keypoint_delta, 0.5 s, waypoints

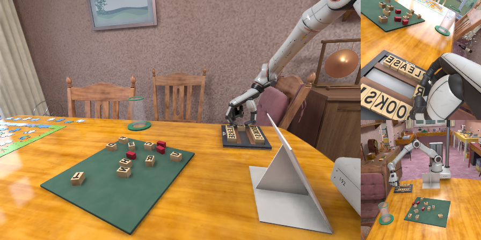R 289 349 814, 0 98 -22, -98 5 19, 16, tips 24 40 155, 24 90 157, 9 64 89, -15 61 80, -31 59 72. Base. Camera 376, -1 35 94, 100 4 0

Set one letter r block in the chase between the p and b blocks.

R506504499477502505507498499t501511495i502489495m500500500r500500500l501499501 B501500500
